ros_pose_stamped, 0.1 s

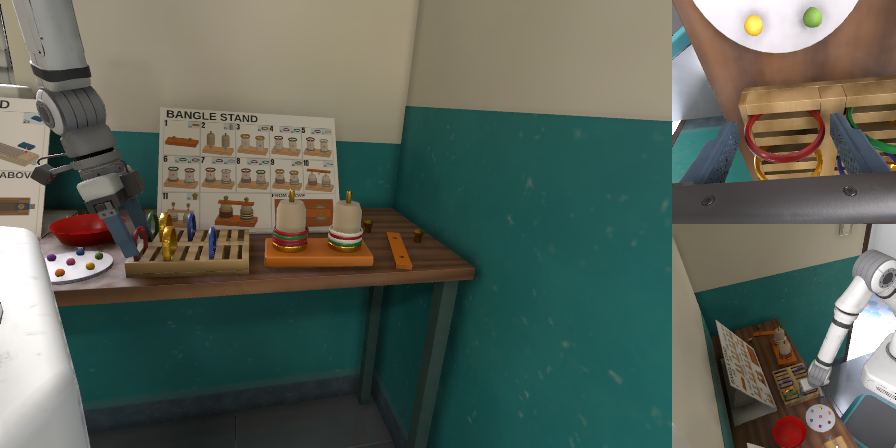R 303 367 54, 27 -15 -95, 48 88 0, 77. Base. Camera 164 -290 302, 64 70 -32, 75 -66 7
pose: {position: {x: 0.3027, y: 0.3674, z: 0.0544}, orientation: {x: 0.243, y: 0.957, z: -0.041, w: 0.151}}
gripper: {position: 0.0771}
base: {forward: 0.0000, left: 0.0000, turn_left: 0.000}

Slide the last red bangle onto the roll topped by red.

pose: {position: {x: 0.3028, y: 0.3676, z: 0.0469}, orientation: {x: 0.243, y: 0.957, z: -0.040, w: 0.151}}
base: {forward: -0.0002, left: 0.0000, turn_left: 0.000}
